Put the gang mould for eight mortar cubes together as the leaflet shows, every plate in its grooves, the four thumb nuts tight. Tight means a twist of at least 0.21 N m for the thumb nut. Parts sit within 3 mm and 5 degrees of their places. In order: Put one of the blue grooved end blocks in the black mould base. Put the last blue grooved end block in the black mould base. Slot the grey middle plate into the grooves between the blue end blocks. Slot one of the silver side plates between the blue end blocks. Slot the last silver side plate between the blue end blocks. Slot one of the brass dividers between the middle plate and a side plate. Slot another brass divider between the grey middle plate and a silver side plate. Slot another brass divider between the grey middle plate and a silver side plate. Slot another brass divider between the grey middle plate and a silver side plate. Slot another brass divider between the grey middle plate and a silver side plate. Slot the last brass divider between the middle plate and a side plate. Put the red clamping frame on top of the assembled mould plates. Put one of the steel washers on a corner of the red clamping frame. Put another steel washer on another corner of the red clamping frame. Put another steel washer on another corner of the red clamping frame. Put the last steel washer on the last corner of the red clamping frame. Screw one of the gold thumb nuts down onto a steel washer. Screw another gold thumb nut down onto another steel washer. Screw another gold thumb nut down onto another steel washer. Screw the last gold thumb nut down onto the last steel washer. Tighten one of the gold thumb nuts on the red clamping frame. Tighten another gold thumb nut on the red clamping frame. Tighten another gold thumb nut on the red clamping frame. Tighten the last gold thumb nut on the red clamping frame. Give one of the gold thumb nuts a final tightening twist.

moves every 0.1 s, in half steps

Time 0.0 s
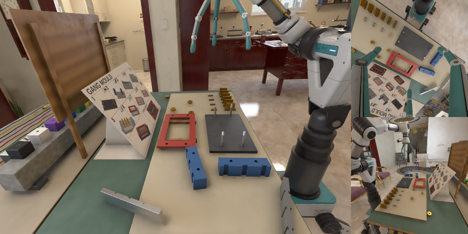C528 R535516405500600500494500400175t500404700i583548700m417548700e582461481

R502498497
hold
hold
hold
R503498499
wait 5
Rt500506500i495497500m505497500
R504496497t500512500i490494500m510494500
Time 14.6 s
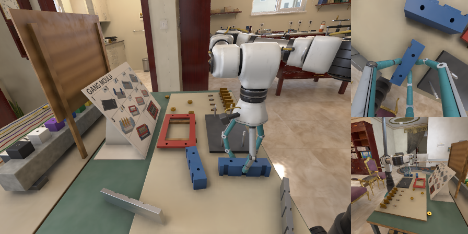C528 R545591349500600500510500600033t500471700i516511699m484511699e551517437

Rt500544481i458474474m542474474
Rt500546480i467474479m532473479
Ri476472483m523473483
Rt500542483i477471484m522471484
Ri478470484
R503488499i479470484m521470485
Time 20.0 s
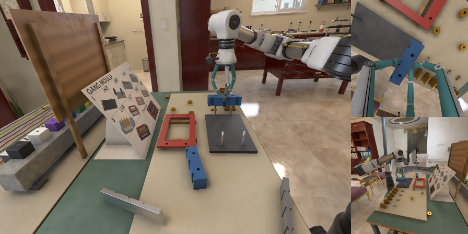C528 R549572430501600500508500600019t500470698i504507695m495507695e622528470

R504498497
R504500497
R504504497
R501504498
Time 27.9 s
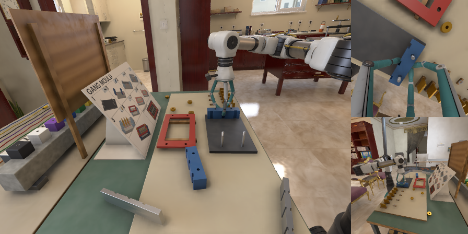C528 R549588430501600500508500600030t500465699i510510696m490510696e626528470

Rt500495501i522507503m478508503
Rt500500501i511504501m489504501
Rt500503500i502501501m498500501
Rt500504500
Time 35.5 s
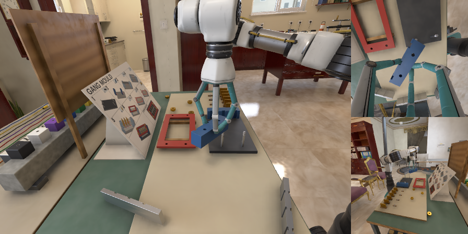C528 R525566358500600500569500428020t500472699i504509695m496509695e556507440

R575488546500590500500i485468486m516468485e557506557
R575492546501588498500i486467485m515467485e558510556
R570494544501582498500e559506549
R563496540501574498500t500546480i487467486m514467485
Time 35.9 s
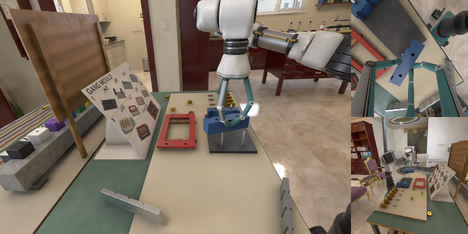C528 R538567367500600499519499402019t500471699i505508695m496508695e566508449

R551502531501560498500
R540506522501546498500
R527506513503532499500i487469487m513468486
hold
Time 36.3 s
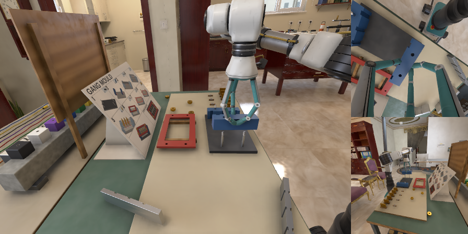C528 R544569371500600499494499400019t500470699i504508695m496508695e572510454

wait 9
Rt500548479i488469487
hold
hold
R502492497
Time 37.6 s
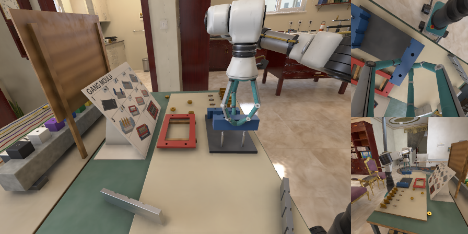C528 R544569371500600499492499400019t500470699i504508695m496508695e573510454

R501494494503500499500
R501498494
R499500493504502497500
R501500494
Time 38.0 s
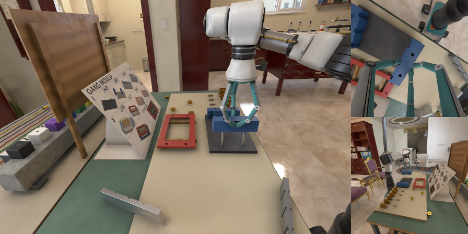C528 R544571370501600500491500400019t500470699i504508695m496508695e571510453

R501500494
R502498497t500549479m512469487
R504498497
R504498497
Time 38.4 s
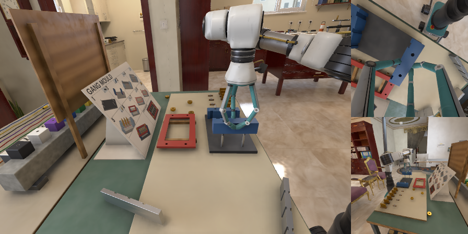C528 R544572370502600500491501400019t500471699i504508695m496508695e571510453

R504500497
R504502497
R504502497
R503502499
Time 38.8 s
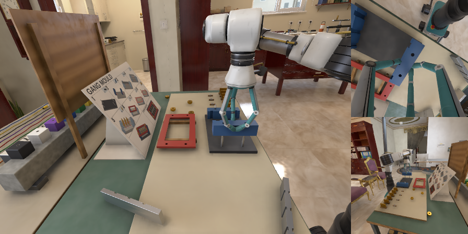C528 R544574370502600501491501400019t500471699i504508695m496508695e571511453

R502500501t500549478i489469488
R503498499
R501496494
R503494495
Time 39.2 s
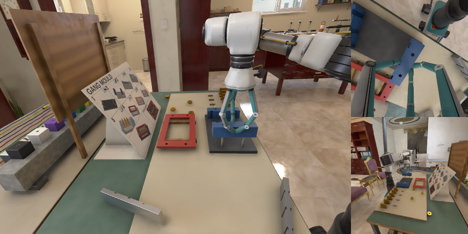C528 R544576370502600500491501400019t500470699i505508695m496508695e571512453

R505492498
R504492500
R501492498
R499494497
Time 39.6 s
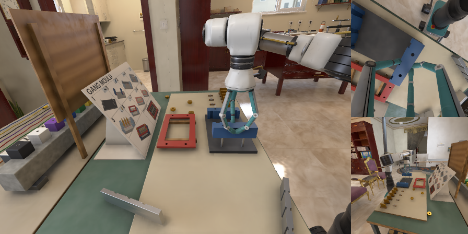C528 R544576370502600500491501400019t500470699i505508695m496508695e571512453

R502498497
R504500497
R505502498
R504502497
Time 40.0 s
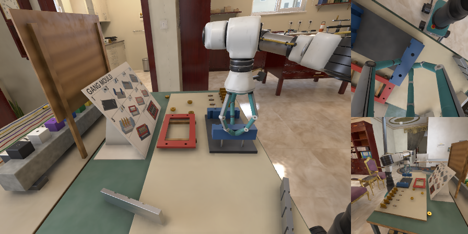C528 R544578370502600501491501400019t500471699i505508695m496508695e571512453

R504504497
R504504497
R504504497
R504502497
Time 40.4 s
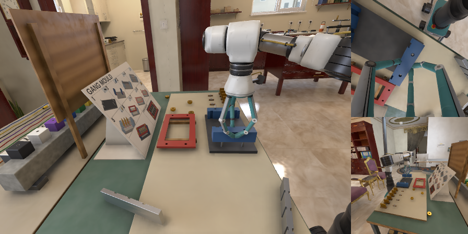C528 R544581370502600501491501400019t500471699i505508695m496508695e571513453

R504502497
R504504497
R504504497
R504504497
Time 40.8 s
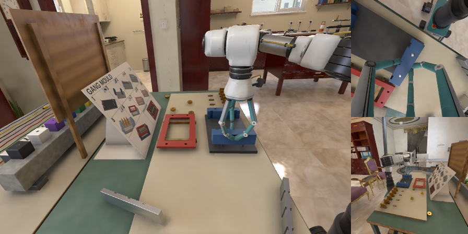C528 R544583370502600501491501400019t500471699i505508695m496508695e571514453

R504504497
R504504497
R504504497
R504504497
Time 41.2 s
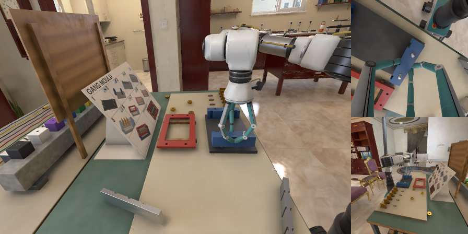C528 R544586370502600501491501400019t500471699i505508695m496508695e571515453

R504502497
R503502499
R503500499
R503498499
